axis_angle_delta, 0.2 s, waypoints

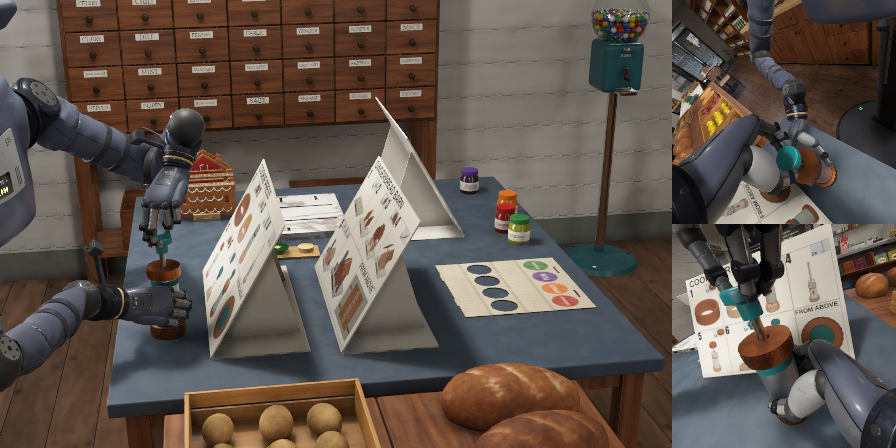R 369 109 882, 0 82 -57, 99 8 12, 46, tips 15 15 124, 21 76 125, 4 77 126, -12 74 121, -27 72 109. L 368 106 1028, -2 1 -100, 18 98 0, 32, tips 15 -21 124, 25 -68 125, 6 -69 125, -10 -43 56, -22 -42 51. Camera 958 -1598 1731, -13 92 -36, 99 14 -1

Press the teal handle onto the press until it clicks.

right position: 0.0 0.0 0.0; rotation: 0.35 -0.93 -0.02 0.1; gripper: 3.1; thumb: -0.1 1.1 -0.1; index: 0.0 -0.5 0.0; middle: 0.0 -0.5 -0.1; ring: 0.0 -0.1 0.0; little: 0.0 0.1 0.0
left position: 0.0 0.0 0.0; rotation: 0.98 -0.05 -0.21 0.1; gripper: 1.7; thumb: 0.2 -2.0 -0.5; index: -0.2 1.0 -0.2; middle: -0.1 1.0 -0.3; ring: 0.0 0.0 0.0; little: 0.0 0.0 0.0
